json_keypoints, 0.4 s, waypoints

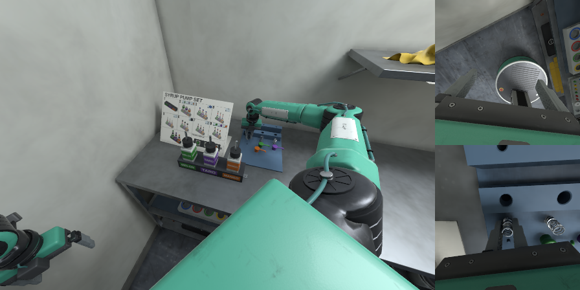R 526 -645 31, 0 0 -100, -74 -67 0, 18. L 436 232 119, 0 0 -100, 0 -100 0, 110. Base. Head -40 44. Camera 118 -54 630, 55 -46 -70, -64 -77 0
{"right": {"points": [525.0, -645.0, 151.2, 539.7, -632.1, 31.3, 511.4, -657.6, 31.1]}, "left": {"points": [436.6, 231.2, 239.2, 436.5, 166.6, 119.0, 436.4, 296.6, 119.4]}, "base": [0.0, 0.0, 0.000], "head": [-0.690, 0.771]}

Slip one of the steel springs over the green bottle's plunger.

{"right": {"points": [497.4, -565.0, 259.7, 511.3, -553.0, 139.8, 484.7, -577.1, 139.7]}, "left": {"points": [436.5, 231.2, 239.3, 436.3, 166.6, 119.1, 436.3, 296.6, 119.5]}, "base": [0.0, 0.1, 0.000]}
